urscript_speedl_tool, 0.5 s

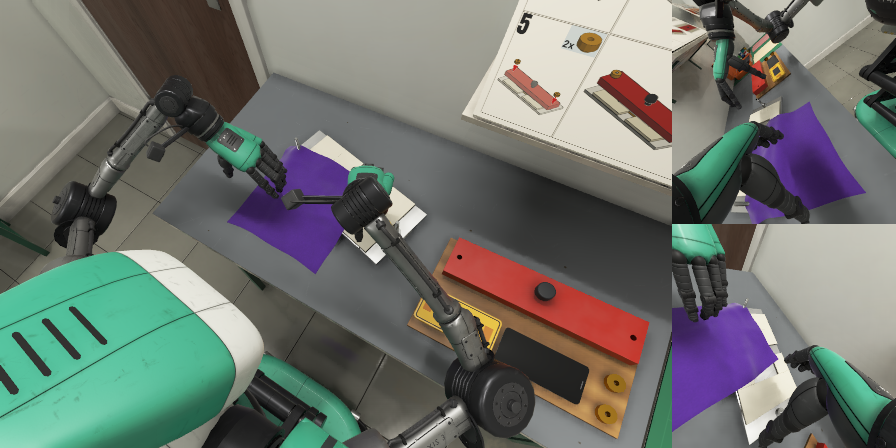R -16 649 354, -1 100 -1, 11 1 99, 96, tips 15 -12 123, 21 106 124, 4 106 125, -13 107 122, -28 104 102. L -244 677 441, -1 100 0, -90 0 44, 96, tips 15 12 123, 21 -106 124, 4 -106 125, -13 -107 122, -28 -104 102. Base. Camera 783, -9 89 44, 100 10 0

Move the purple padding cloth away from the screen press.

speedl(in_tool([0.001, -0.003, 0.015, -0.02, -0.01, 0.00]), a=5) # right
rq_move(0) # right
set_thumb([0.000, 0.000, 0.000]) # right
set_index([0.000, 0.000, 0.000]) # right
set_middle([0.000, 0.000, 0.000]) # right
set_ring([0.000, 0.000, 0.000]) # right
set_little([0.000, 0.000, 0.000]) # right
speedl(in_tool([0.003, 0.000, 0.016, 0.00, -0.01, 0.00]), a=5) # left
rq_move(0) # left
set_thumb([0.000, 0.000, 0.000]) # left
set_index([0.000, 0.000, 0.000]) # left
set_middle([0.000, 0.000, 0.000]) # left
set_ring([0.000, 0.000, 0.000]) # left
set_little([0.000, 0.000, 0.000]) # left
set_base([0.000, 0.000, 0.000])
